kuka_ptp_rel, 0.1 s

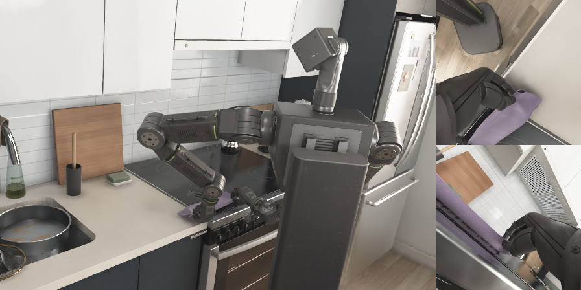R joints 38 2 -104 67 -72 -53 120, 447 185 943, 67 44 -60, 43 43 79, 0, tips 13 36 102, 18 48 104, 3 48 105, -10 45 102, -23 46 92. L joints 57 74 -125 132 1 -64 -47, 286 342 942, 75 46 -48, 34 35 87, 0, tips 13 -34 104, 18 -47 105, 4 -45 105, -11 -41 102, -24 -44 92. Torso joints 915. Camera -1170 345 1739, 94 -4 -33, 0 -99 11

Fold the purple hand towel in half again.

R: PTP_REL {A1 -0.23, A2 -0.68, A3 -0.56, A4 -1.86, A5 -1.88, A6 -1.53, A7 2.18}
L: PTP_REL {A1 -2.84, A2 -0.29, A3 1.99, A4 -0.24, A5 -2.28, A6 -1.69, A7 -0.29}
L: GRIP(0.2)
